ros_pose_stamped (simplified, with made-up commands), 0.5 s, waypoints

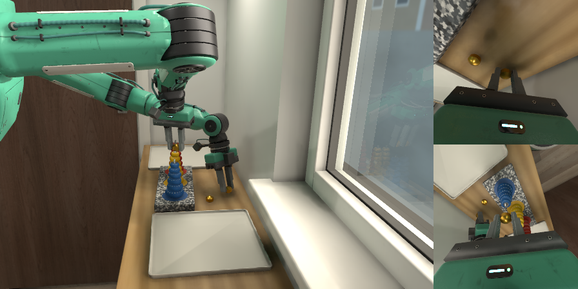R 543 69 189, 10 17 -98, -83 56 1, 25. L 713 73 31, 12 -25 -96, 90 44 0, 25. Base. Camera 304 -922 516, 33 89 -30, 94 -34 2
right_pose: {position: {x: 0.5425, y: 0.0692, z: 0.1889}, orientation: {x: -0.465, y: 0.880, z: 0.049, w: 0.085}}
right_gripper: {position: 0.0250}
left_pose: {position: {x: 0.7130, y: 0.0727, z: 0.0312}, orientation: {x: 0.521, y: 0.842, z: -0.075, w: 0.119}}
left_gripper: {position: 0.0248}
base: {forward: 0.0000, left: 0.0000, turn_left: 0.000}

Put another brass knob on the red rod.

right_pose: {position: {x: 0.5421, y: 0.0695, z: 0.1892}, orientation: {x: -0.465, y: 0.880, z: 0.049, w: 0.085}}
right_gripper: {position: 0.0167}
left_pose: {position: {x: 0.6924, y: 0.1567, z: 0.0992}, orientation: {x: 0.267, y: 0.953, z: -0.039, w: 0.135}}
left_gripper: {position: 0.0149}
base: {forward: 0.0000, left: 0.0001, turn_left: 0.000}
